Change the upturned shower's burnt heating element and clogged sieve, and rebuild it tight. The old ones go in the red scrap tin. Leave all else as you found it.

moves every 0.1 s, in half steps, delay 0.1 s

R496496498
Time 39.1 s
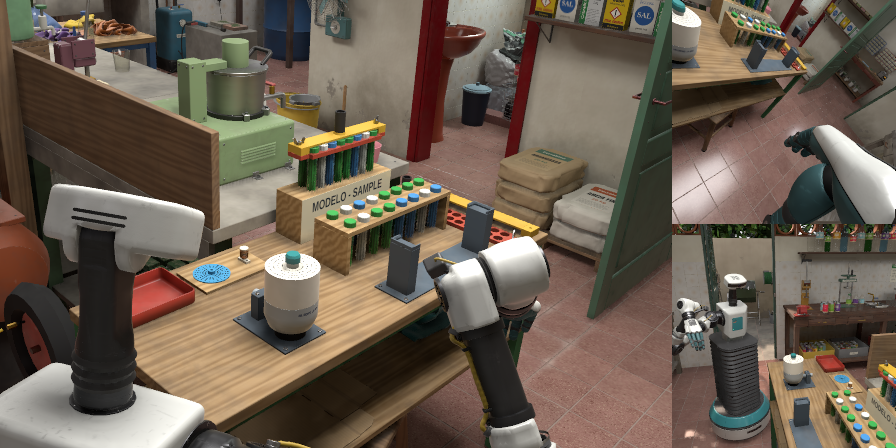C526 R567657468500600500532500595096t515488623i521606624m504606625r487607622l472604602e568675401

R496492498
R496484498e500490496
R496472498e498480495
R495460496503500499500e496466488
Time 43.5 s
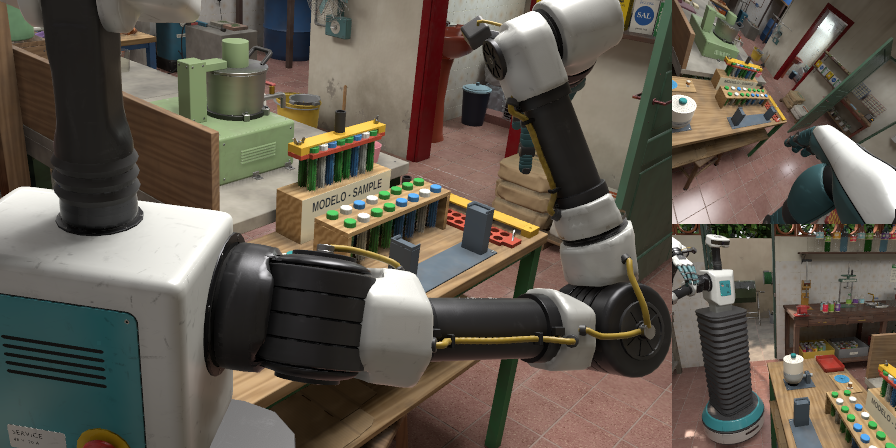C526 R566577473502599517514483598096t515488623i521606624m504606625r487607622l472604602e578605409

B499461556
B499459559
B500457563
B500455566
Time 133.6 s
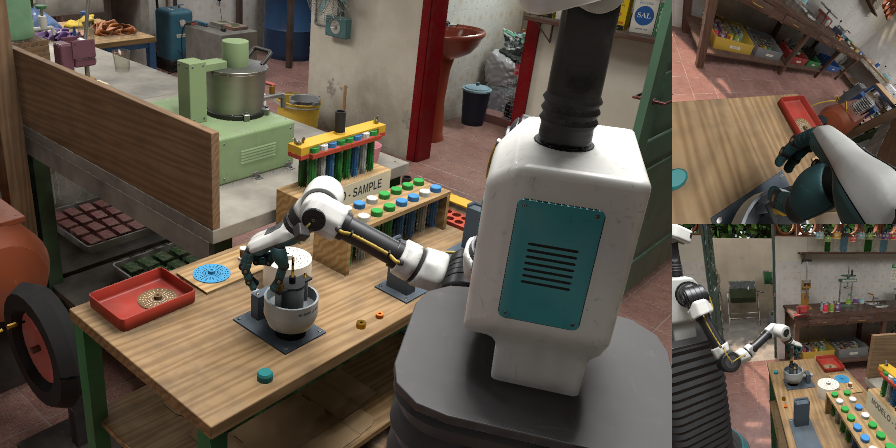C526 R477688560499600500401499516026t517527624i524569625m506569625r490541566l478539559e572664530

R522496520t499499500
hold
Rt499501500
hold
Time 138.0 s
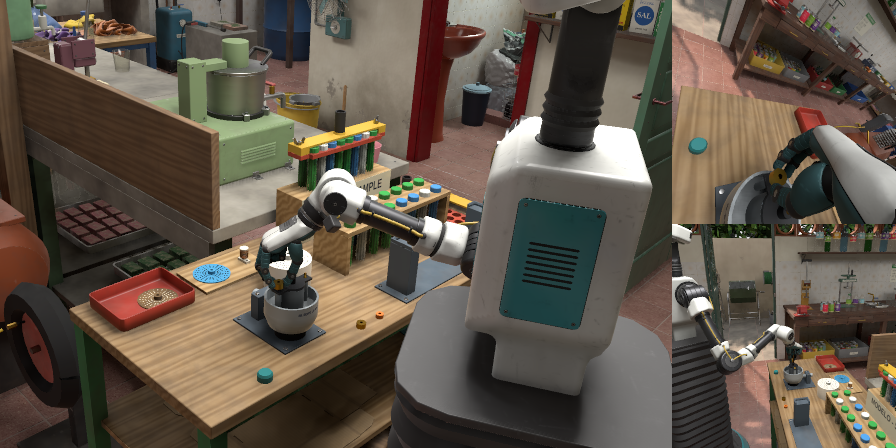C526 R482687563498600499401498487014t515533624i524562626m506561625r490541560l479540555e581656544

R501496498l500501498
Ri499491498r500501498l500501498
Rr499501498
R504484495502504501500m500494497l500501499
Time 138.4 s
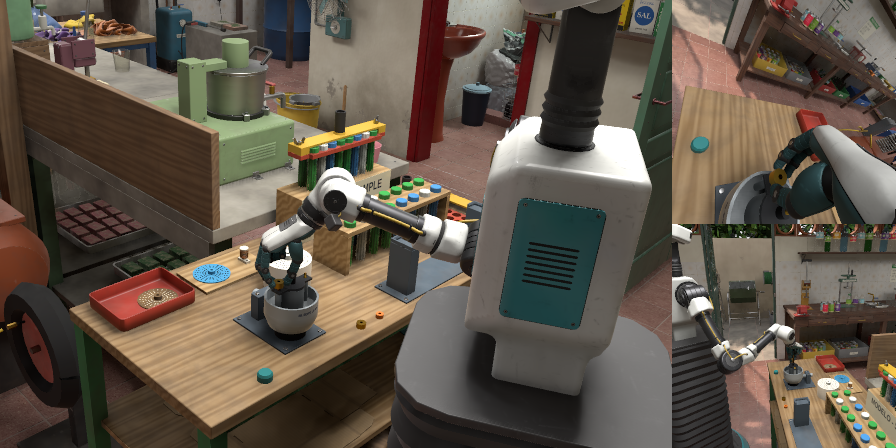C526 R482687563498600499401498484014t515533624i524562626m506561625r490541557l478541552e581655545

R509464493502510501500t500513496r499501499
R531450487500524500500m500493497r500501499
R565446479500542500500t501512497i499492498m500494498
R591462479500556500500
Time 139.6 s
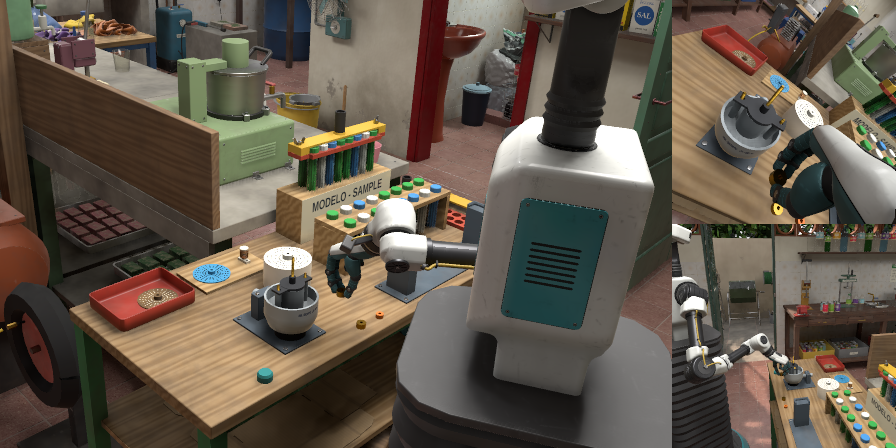C526 R516695568498600502437498578013t515533624i524561626m506560625r490543556l478542551e612655535

R507610509501552498500
R499588502500534500500t502516495m500493497
R496556498500516500500t501508498i499495499m500497499
R497528497t500499500i500501500m500501500
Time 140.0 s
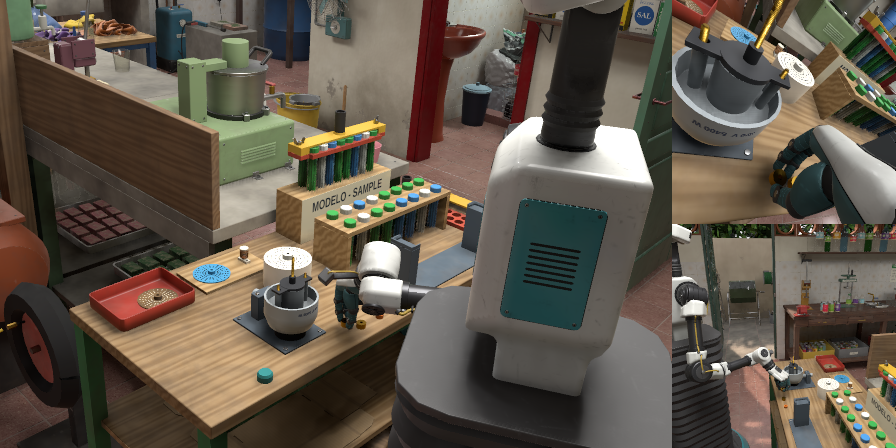C526 R518716571499600502468498595013t515533624i524562626m506560625r490543556l478542551e602666517

R499508497t500498500i500502500m500502500
Rt500496500i500504500m500504500
Rt500494500i500506500m500506500r500499502l500499502
Rt500495500r500499504l501498503
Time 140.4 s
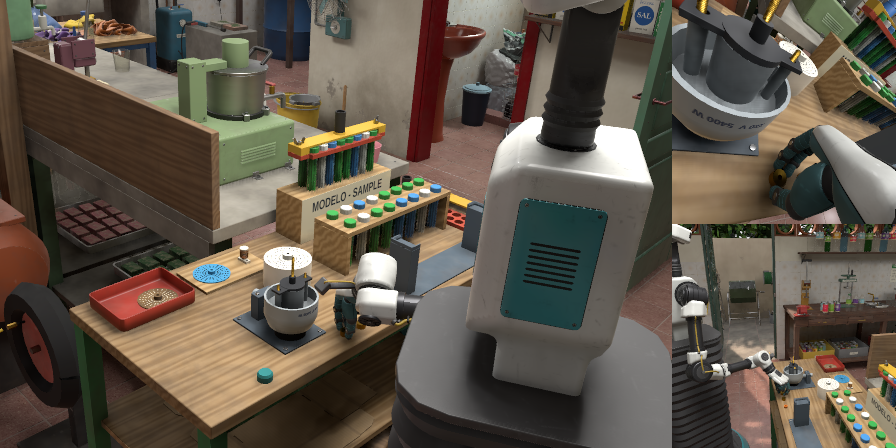C526 R518720571499600502471498596020t515529624i524565626m506564626r490543556l478542551e600667515

Rt500498500i500502500r500497505l501498506
Rm501501500r500499506l500499503
Ri500499499r500500504
R497498497r500501503l500500502
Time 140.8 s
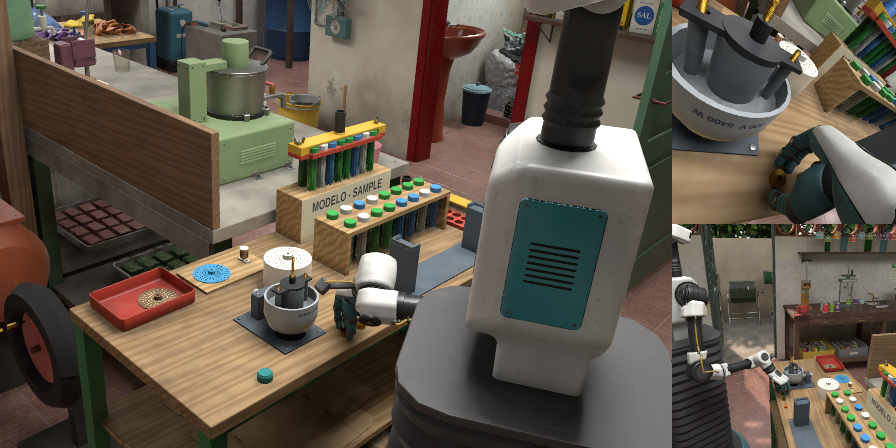C526 R518720571499600502471498596027t514526624i524568626m506568626r490540562l478540556e600667515

Rr500500502
Rr500500502
R498498499l500500502
Rr500500501
Rl501500501
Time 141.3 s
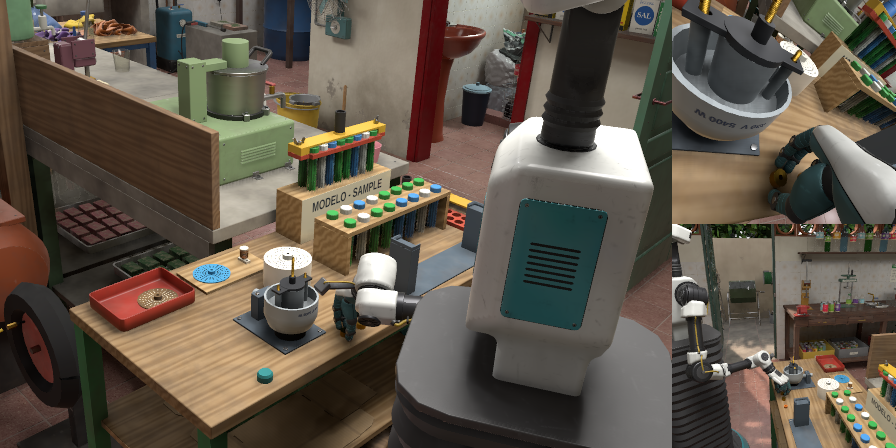C526 R518720571499600501471498596027t514526624i524568625m507568626r490541566l478540559e600667515

R499492497t501493500i500507500m500507500
R499466497t501484500i500517500m500516500
R496434498500498500500
R487400499500492500500t500490500
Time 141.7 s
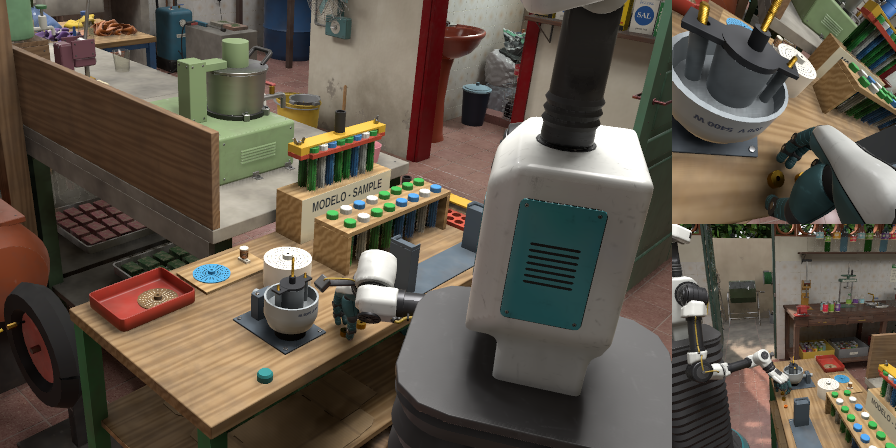C526 R518716571499600501471498596048t515516625i524579625m507579626r490541566l479540559e600667516

R477382499500486500500
R460376498501482498500
R443380496501480498500
R422388494500478500500
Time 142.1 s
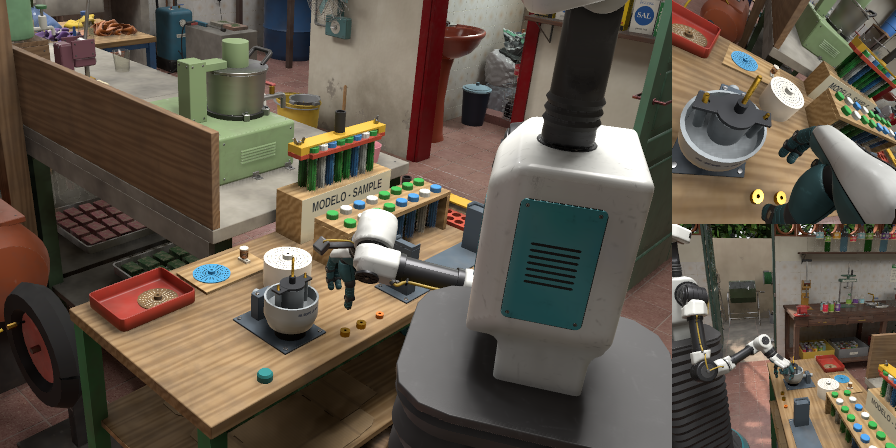C526 R511692571499600502461498592060t515509625i524584625m507584626r490541566l479540559e597664526

R412402494500478500500
R403420494500482500500
R409442495500486500500
R431474495500490500500
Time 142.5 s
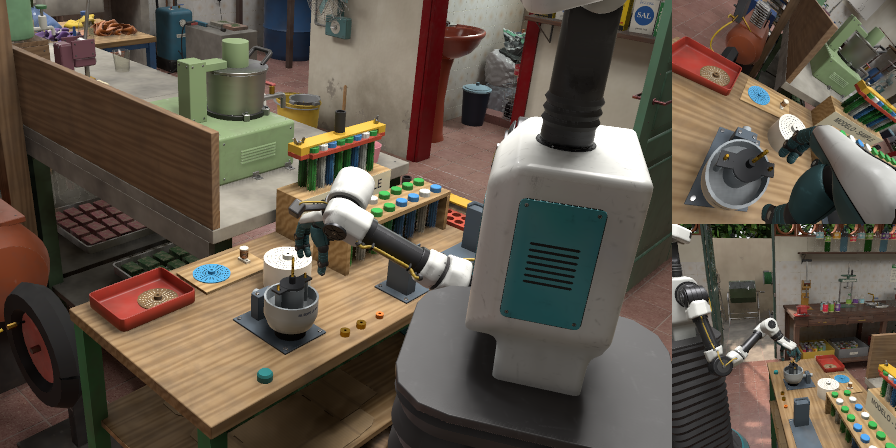C526 R496677570499600502450498587060t515509625i524584625m507584626r490541566l479540559e581666527

R460508497
R486548498
R496574498
R502580496500500500500
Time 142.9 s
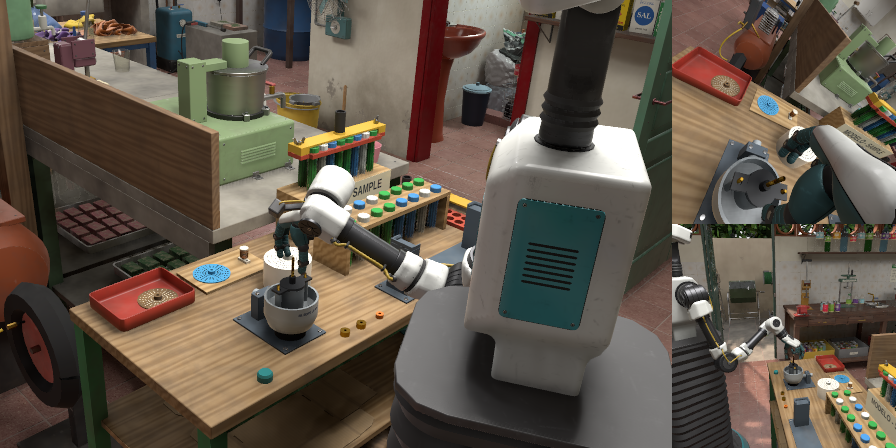C526 R488683570499600501447498585060t515509625i524584625m507584626r490541566l479540559e571667521

R502564496
R502536496
hold
hold
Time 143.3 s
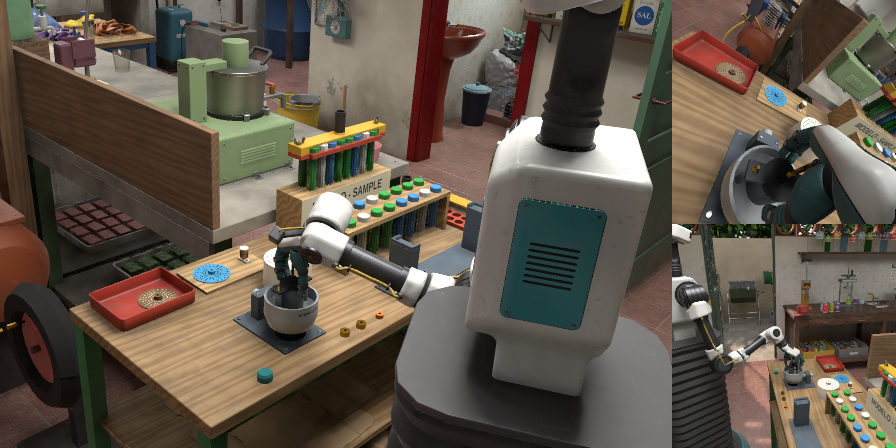C526 R489692570499600501447498585060t515509625i524584625m507584626r490541566l479540559e573668518

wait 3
R501496498
hold
hold
Rt500501500i500498501m500498500
R501496498500498500500t500505500i500495501m500495500
R498496499500496500500i500495500m500495500
R498496499500498500500t500505500i500496500m500494500
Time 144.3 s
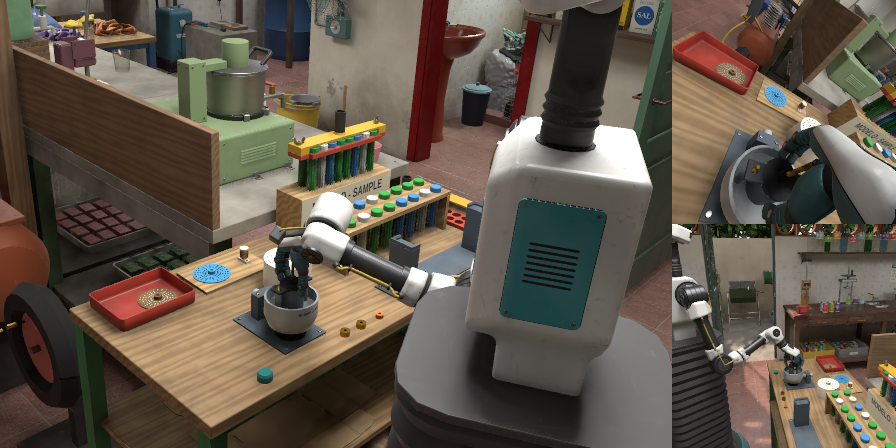C526 R489692570499600501447498585054t515512625i524581626m507581626r490541566l479540559e573668519

R499498497500502500500t500504500i500494500m500494500
R501498498500502500500t500504500i500495500m500494500
R501498498500498500500t500499500i500499500m500499500
R502494496500498500500t501515497i499492498m499492497r500500499l500500499
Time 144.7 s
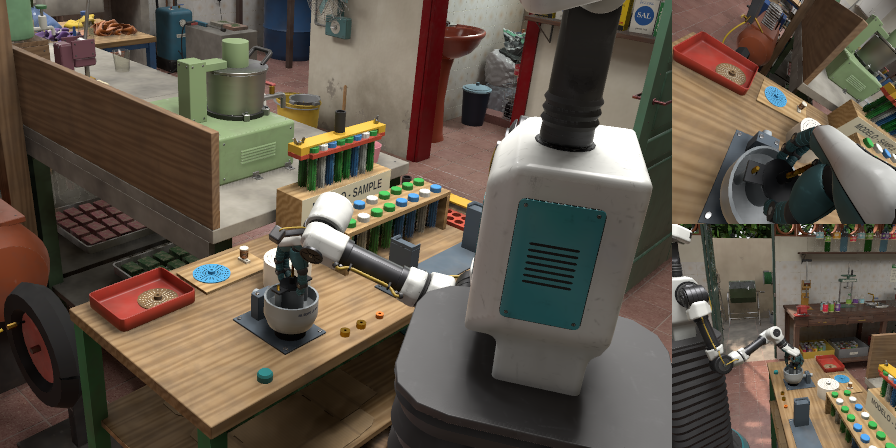C526 R489692570499600501446498584048t515514625i524577626m507577626r490541566l479540559e573668519

R502492496500502500500t502532492i498485496m499485494r500500497l500500497
R502490496t504542486i498478495m499479492
R499486497i498478495r500500497
R499484497t505541486i498476494m500477492r500500497l501501498
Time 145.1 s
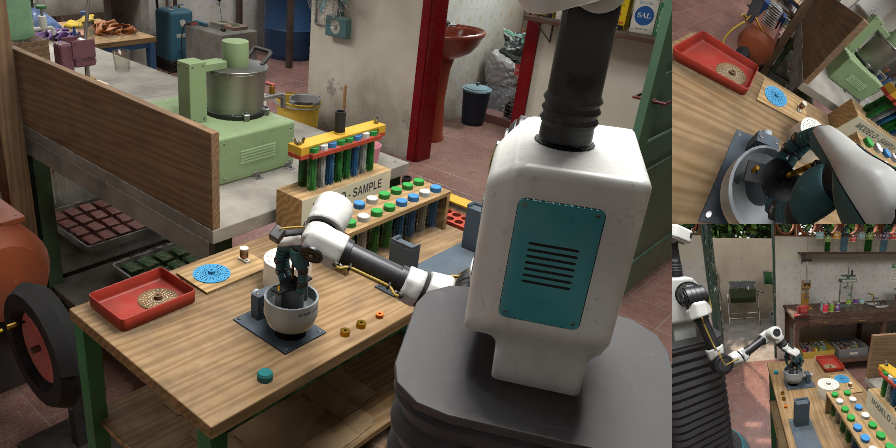C526 R489692570499600501447499585044t514517624i524576625m506576625r490541563l479540557e573668519

R501480498l501501498
R501478498i497477494r500500497l500501498
R499478497
R499478497t505542485r500501497l500500498
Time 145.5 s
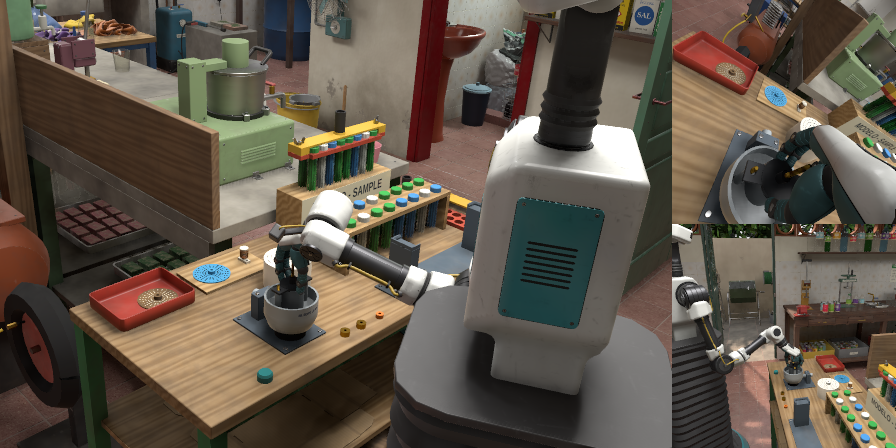C526 R489691570500600501447499585044t515516625i525576625m507576625r490541560l479541554e573668519

hold
Rt503543485r500501498l500501498
hold
R501500498r499501498l500501499
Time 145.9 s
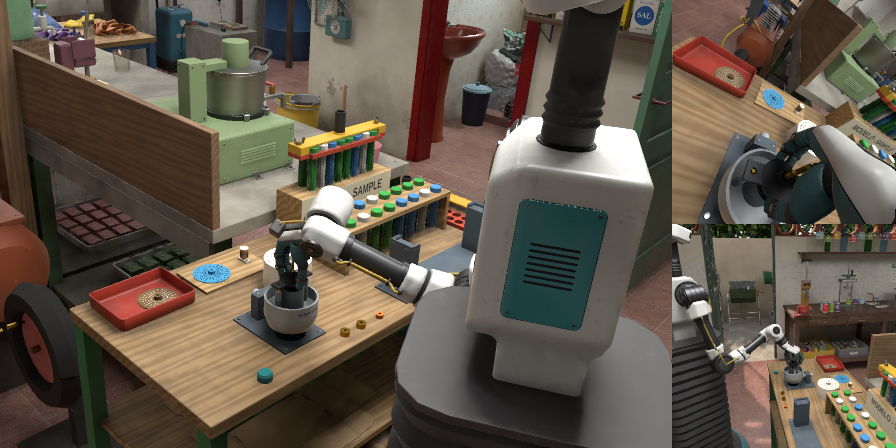C526 R489689570499600501447498585044t515516625i525575625m507575625r490542557l478541552e572668520

R502486496t503537489i497481496m499481494l500500499
R502460496t502533491i497483497m499483495r499501499
R500446511t502530492i498485497m499485495
R501448535t502528493i498485497m499485496r500501500
